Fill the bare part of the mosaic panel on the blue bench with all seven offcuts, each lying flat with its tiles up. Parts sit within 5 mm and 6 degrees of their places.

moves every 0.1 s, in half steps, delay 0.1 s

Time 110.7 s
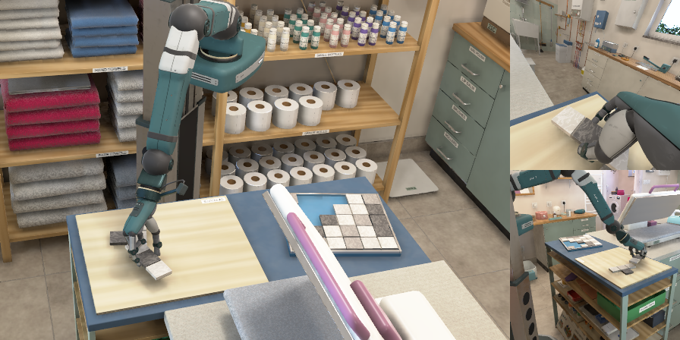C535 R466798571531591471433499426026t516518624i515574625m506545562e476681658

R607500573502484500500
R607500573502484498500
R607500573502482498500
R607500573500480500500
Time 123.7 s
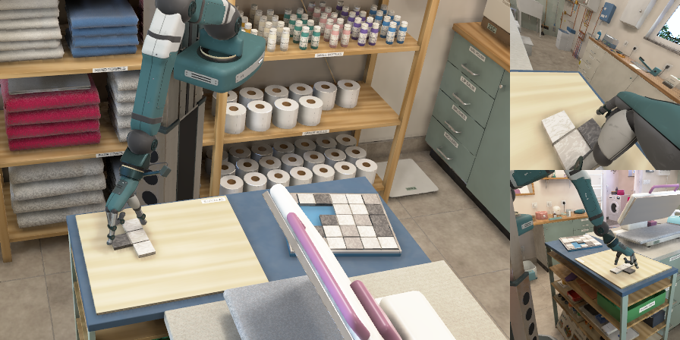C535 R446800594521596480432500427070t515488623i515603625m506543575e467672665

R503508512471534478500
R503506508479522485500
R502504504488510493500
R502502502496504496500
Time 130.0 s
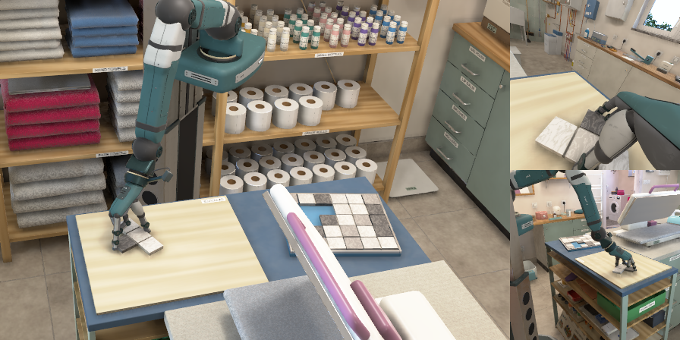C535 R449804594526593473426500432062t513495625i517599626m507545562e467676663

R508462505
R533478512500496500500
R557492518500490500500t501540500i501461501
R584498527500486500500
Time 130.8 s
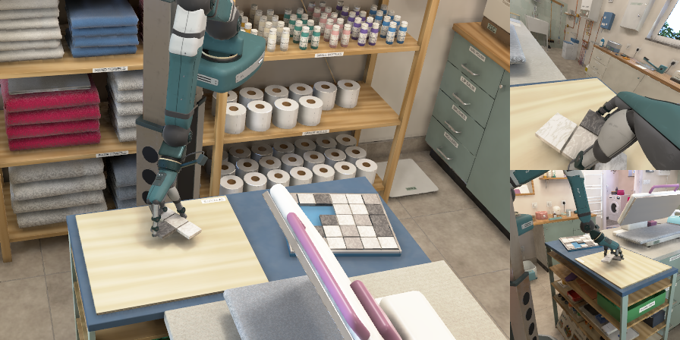C535 R476798603529593477439499421062t517495625i515599626m507545562e479666665

R623498538502476498500
R625498538500474498500
R625500538500472500500t500540500
R625502538500472500500
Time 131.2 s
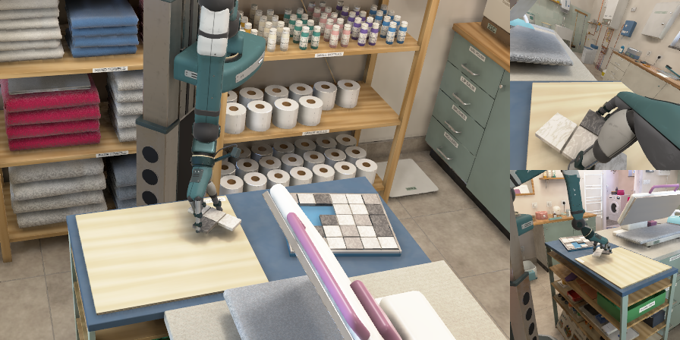C535 R501798612533593483455500411062t517495625i515599626m507545562e492664665

R627500538500472498500
R627500538500470498500
R627502540502470500500
R627502540502470500500
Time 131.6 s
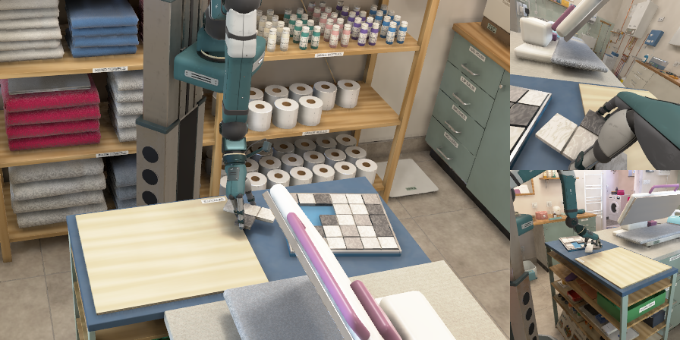C535 R527798621536593490475499403062t516495625i515599626m507545562e508663666

R625500540500470498500
R625500540500470498500
R623502538500472498500
R606502533500476498500
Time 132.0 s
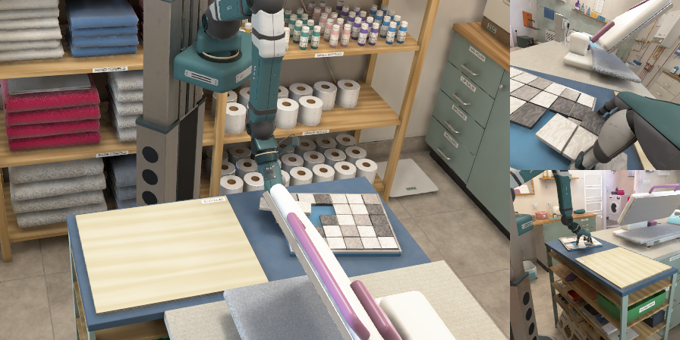C535 R550798628537593498495500400062t516495625i515599626m507545562e523664670

R586500529500480500500
R555500521502488500500
R531500510502494500500t500540500
R514498503
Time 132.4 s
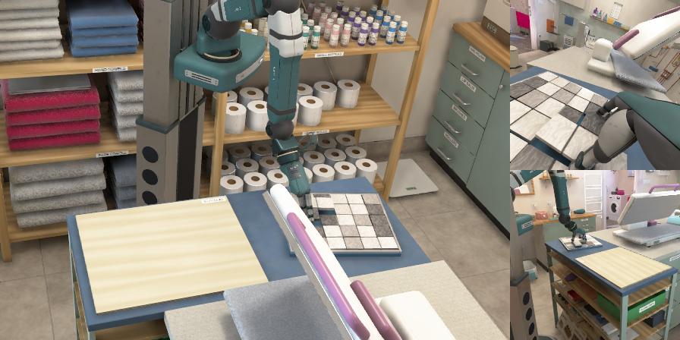C535 R568799634537593504510500400062t516495625i515599626m507545562e533665675

hold
R502498502500500498500
hold
hold
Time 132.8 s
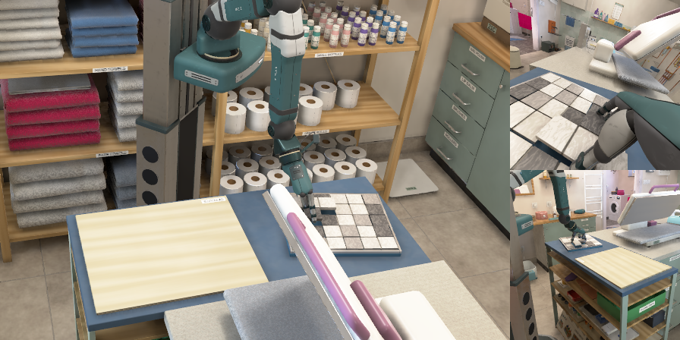C535 R569799634537593504510500401062t515495625i515599626m507545562e534665675

R500500500500498502500
hold
R500502500500498502500
R500506500500498502500
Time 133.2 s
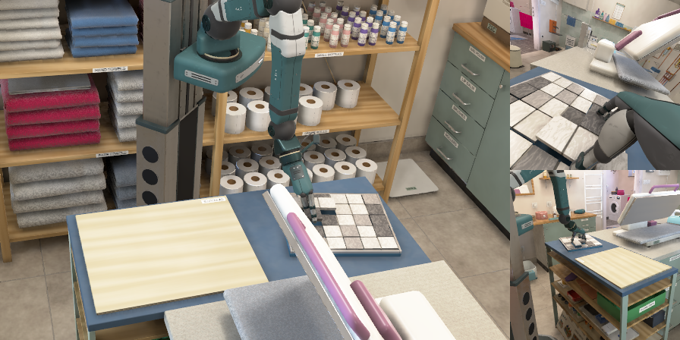C535 R569799634537593504511500401062t515495625i515599626m507545562e534665675

R500510500500498502500
R500512500
R500510500
R500506500t501530502i502471503
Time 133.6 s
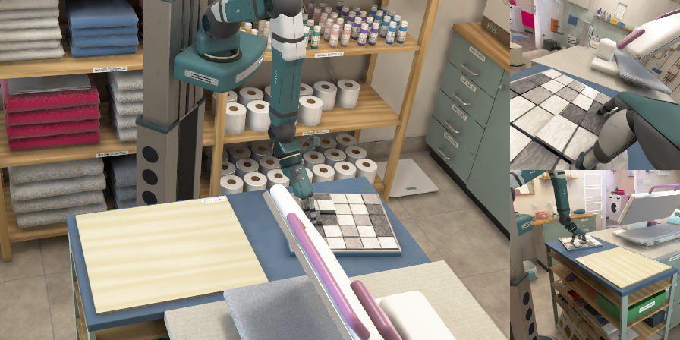C535 R569801634535593505512500401062t515495625i515599626m507545562e535667674

Rt500510502i500490502
Rt500499500i500501500
Rt500498499i499502499
hold
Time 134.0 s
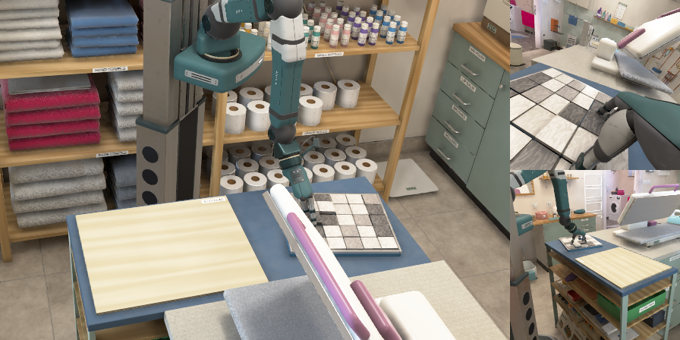C535 R569802634535593505512500401065t514493624i515600626m507545562e535668674

Ri500503499
hold
Rt500499500
hold
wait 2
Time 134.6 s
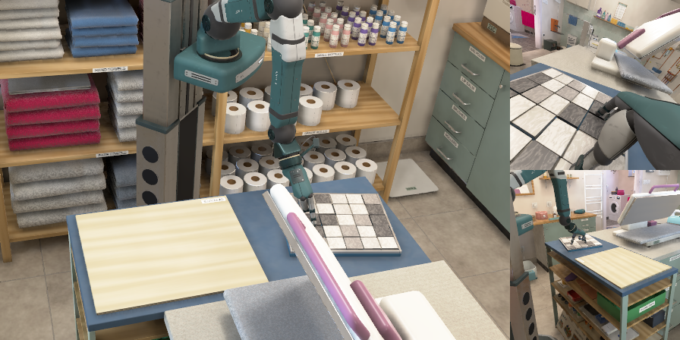C535 R569802634535593505512500401066t514492624i515599626m507545562e535668674

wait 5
R500492500
R500482500498500500500t500499500i500503499
R498464500494498498500t501497500i500504499m500499505
R498444502490496499500t501497499i500505498m500499506
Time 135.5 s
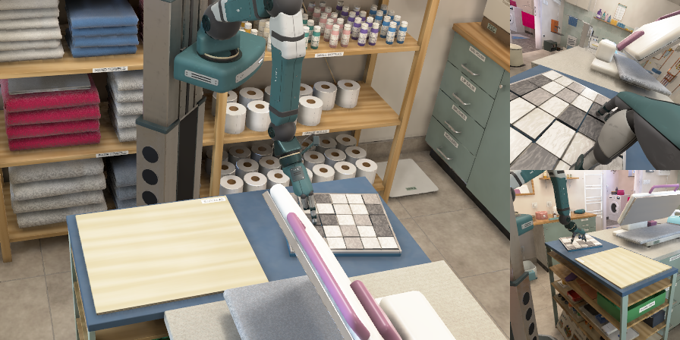C535 R569799634536593504513499401067t514491624i515600626m507545563e534666675

R498418506480492497500m500500506
R497396510472488496500i500504499m500500506
R497390510468488494500t500499500m500500505
R499398508470490494500m500499505
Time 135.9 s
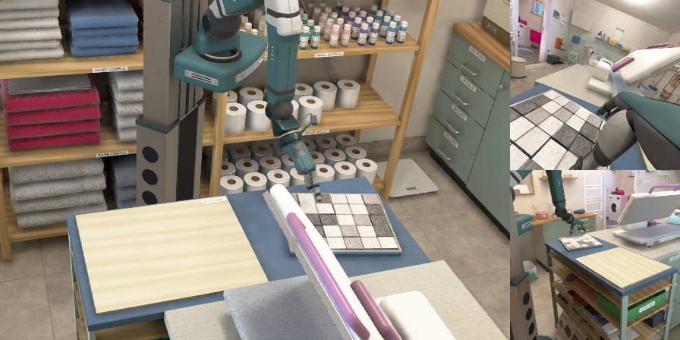C535 R568783635538592493518485403069t515489623i515601625m507545569e530654682

R500430506480494495500
R500464504490498497500
R502486502496498498500
hold
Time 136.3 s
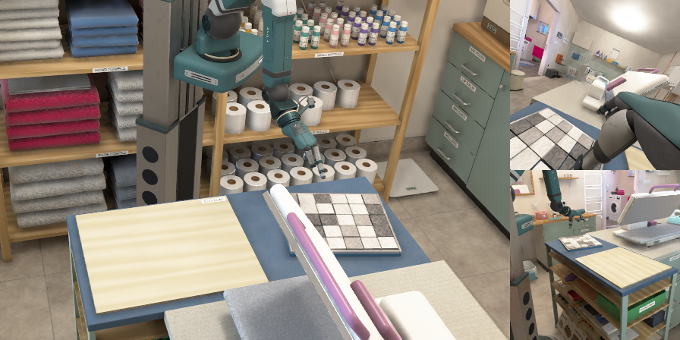C535 R568767636541589480522469408071t515488623i515604624m506543574e525645690

hold
hold
hold
hold
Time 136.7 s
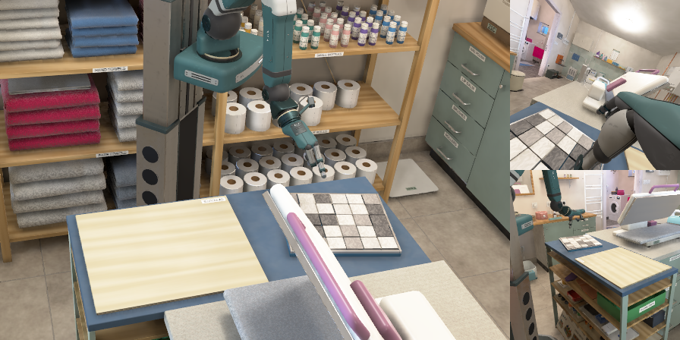C535 R568767636542589480522468408071t515488623i515604624m506543574e525645690

hold
hold
hold
hold
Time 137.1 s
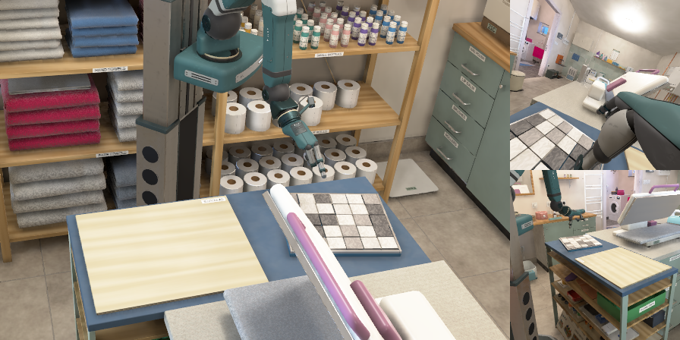C535 R568767636542589480522469408071t515488623i515604624m506543574e525645690

done
